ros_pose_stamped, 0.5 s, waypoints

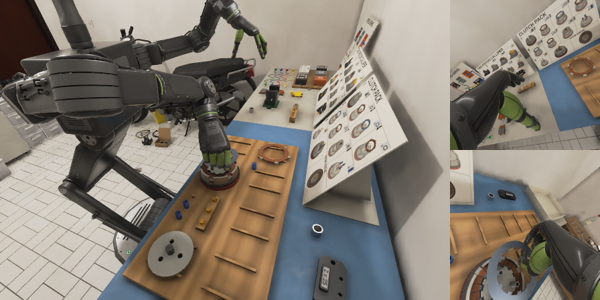R 492 -151 119, 6 -8 -100, 49 -86 10, 3, tips 18 33 106, 19 59 107, 7 44 70, -10 41 62, -22 40 56. L 495 293 317, 0 0 -100, -100 0 0, 96, tips 15 12 123, 21 -106 124, 4 -106 125, -13 -107 122, -28 -104 102. Base. Camera 624 -566 505, -23 77 -60, 97 24 -7
right_pose: {position: {x: 0.4917, y: -0.1508, z: 0.1187}, orientation: {x: 0.966, y: 0.256, z: 0.017, w: 0.046}}
right_gripper: {position: 0.0030}
right_thumb: {thumb_x: 0.0177, thumb_y: 0.0333, thumb_z: 0.1062}
right_index: {index_x: 0.0187, index_y: 0.0589, index_z: 0.1074}
right_middle: {middle_x: 0.0068, middle_y: 0.0436, middle_z: 0.0702}
right_ring: {ring_x: -0.0095, ring_y: 0.0409, ring_z: 0.0619}
right_little: {little_x: -0.0216, little_y: 0.0395, little_z: 0.0559}
left_pose: {position: {x: 0.4955, y: 0.2928, z: 0.3169}, orientation: {x: 0.707, y: -0.707, z: -0.001, w: 0.001}}
left_gripper: {position: 0.0960}
left_thumb: {thumb_x: 0.0151, thumb_y: 0.0120, thumb_z: 0.1231}
left_index: {index_x: 0.0211, index_y: -0.1056, index_z: 0.1242}
left_middle: {middle_x: 0.0040, middle_y: -0.1062, middle_z: 0.1253}
left_ring: {ring_x: -0.0125, ring_y: -0.1069, ring_z: 0.1215}
left_little: {little_x: -0.0281, little_y: -0.1044, little_z: 0.1022}
base: {forward: 0.0000, left: 0.0000, turn_left: 0.000}

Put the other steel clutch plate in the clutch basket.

right_pose: {position: {x: 0.4654, y: -0.1305, z: 0.1038}, orientation: {x: 0.984, y: 0.169, z: 0.014, w: 0.050}}
right_gripper: {position: 0.0000}
right_thumb: {thumb_x: 0.0184, thumb_y: 0.0357, thumb_z: 0.1042}
right_index: {index_x: 0.0192, index_y: 0.0555, index_z: 0.1057}
right_middle: {middle_x: 0.0068, middle_y: 0.0436, middle_z: 0.0704}
right_ring: {ring_x: -0.0095, ring_y: 0.0409, ring_z: 0.0628}
right_little: {little_x: -0.0206, little_y: 0.0395, little_z: 0.0569}
left_pose: {position: {x: 0.4954, y: 0.2931, z: 0.3168}, orientation: {x: 0.707, y: -0.707, z: 0.000, w: 0.000}}
